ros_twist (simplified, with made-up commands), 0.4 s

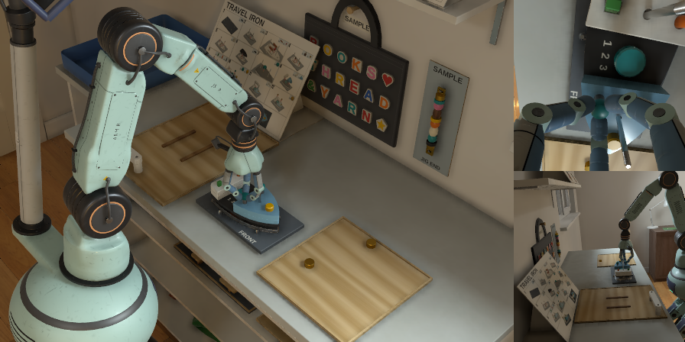R 332 -63 100, 0 0 -100, 94 -35 0, 13, tips 0 -14 146, 13 7 146, -13 7 146. Base. Camera -560 -1107 1261, 52 58 -62, 75 -66 0

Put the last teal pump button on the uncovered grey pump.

twist: {linear: {x: 0.000, y: 0.000, z: 0.000}, angular: {x: 0.00, y: 0.00, z: 0.00}}
gripper: {position: 0.018}
thumb: {thumb_x: 0.000, thumb_y: -0.026, thumb_z: 0.009}
index: {index_x: 0.030, index_y: 0.016, index_z: 0.011}
middle: {middle_x: -0.029, middle_y: 0.018, middle_z: 0.012}
cmd_vel: {linear: {x: 0.000, y: 0.000}, angular: {z: 0.000}}
